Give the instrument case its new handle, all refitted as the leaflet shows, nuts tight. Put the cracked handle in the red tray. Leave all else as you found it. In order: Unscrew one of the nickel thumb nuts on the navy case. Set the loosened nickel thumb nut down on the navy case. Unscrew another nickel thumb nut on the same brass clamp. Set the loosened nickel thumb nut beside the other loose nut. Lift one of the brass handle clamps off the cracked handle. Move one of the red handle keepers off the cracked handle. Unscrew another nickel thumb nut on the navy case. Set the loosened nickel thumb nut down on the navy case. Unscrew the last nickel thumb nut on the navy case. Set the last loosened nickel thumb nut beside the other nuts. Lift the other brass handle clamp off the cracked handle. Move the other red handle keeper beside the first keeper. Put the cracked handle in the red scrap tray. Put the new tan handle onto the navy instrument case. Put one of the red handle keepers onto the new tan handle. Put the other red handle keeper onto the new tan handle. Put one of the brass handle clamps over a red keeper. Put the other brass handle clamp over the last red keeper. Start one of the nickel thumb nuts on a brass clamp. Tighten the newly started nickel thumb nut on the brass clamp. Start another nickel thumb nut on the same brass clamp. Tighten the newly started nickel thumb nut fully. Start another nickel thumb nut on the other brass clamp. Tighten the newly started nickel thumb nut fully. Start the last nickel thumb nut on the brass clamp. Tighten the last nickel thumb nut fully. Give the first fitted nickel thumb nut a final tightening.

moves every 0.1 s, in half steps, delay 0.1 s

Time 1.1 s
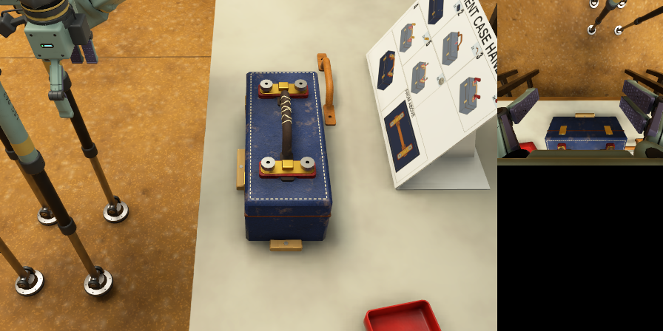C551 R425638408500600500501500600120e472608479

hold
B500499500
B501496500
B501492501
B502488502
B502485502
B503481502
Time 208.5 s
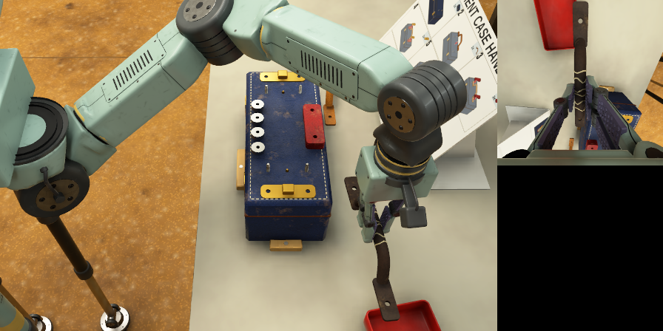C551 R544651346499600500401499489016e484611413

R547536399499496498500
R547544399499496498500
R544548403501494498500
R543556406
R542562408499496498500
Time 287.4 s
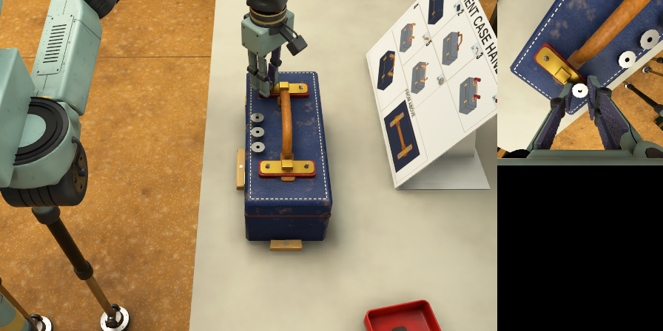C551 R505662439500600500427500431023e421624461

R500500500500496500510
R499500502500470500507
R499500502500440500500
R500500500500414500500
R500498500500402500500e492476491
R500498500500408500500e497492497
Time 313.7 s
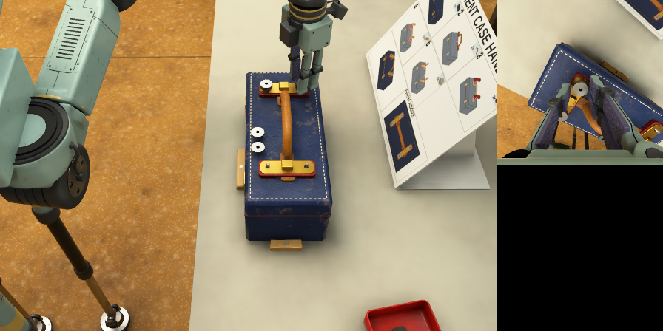C551 R522661439500600500561500421030e435616455

R498500499500386500500e500500500
R501502498500388500500e501508502
R500500500500390500500e502502501
R500498500500390500500e501494498
R500500500500390500500e500498500
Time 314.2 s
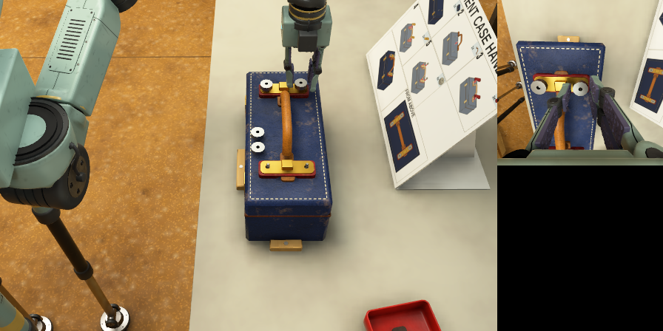C551 R522661439500600500599500511030e435616455

R501500498500390500500
R501500498500402500500e499492496
R500498500500416500500e503508503
R500500500500452500500
hold
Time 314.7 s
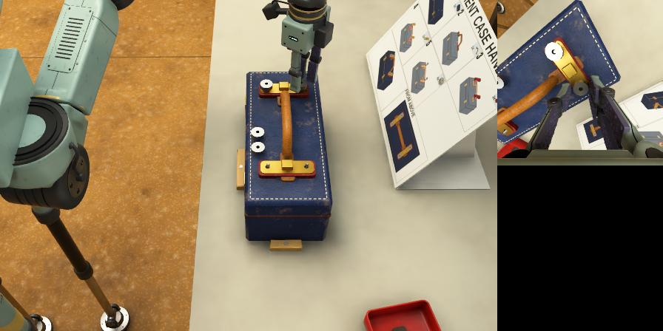C551 R522660438500600500551500586030e435615455

R500500500500498500500
R500500500500500500488
hold
hold
hold
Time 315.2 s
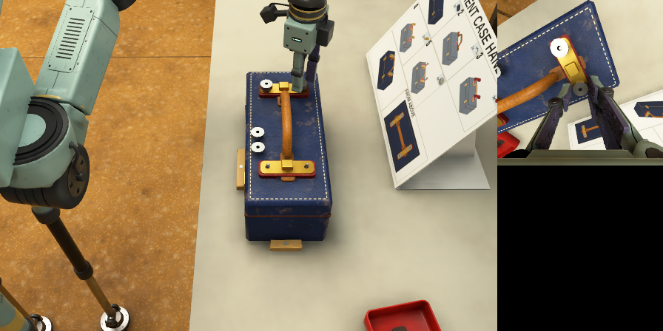C551 R522660438500600500544500590024e435616455

hold
hold
hold
hold
R500500500500534500500
R500500500500568500500
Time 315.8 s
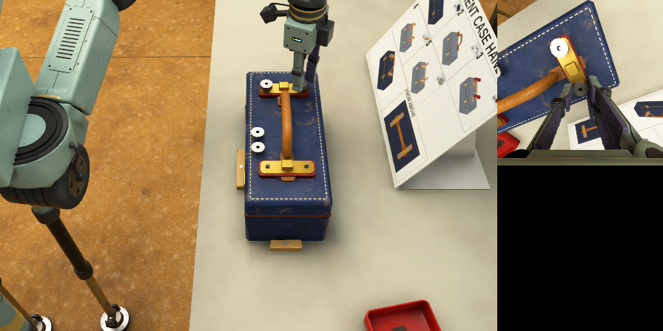C551 R522661438500600500546500589023e435615455

R500500500500592500500
R500500500500604500500
R500500500500608500500e511536512
R500500500500610500500
R499500502500612500500e505514504
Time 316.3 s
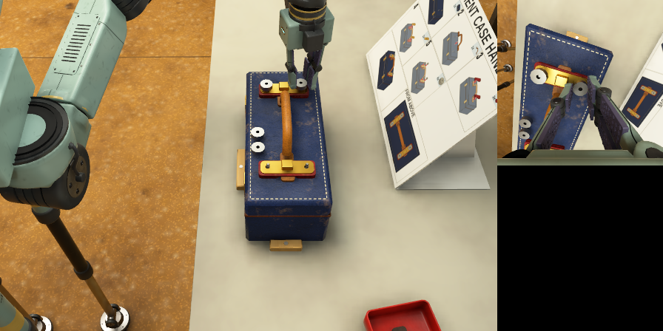C551 R522661438500600500598500519023e437622458

R499500502500612500500e500502500
R499500502500610500500
R500500500500612500500e500498500
R500500500500612500500
R500500500500612500500e502502501
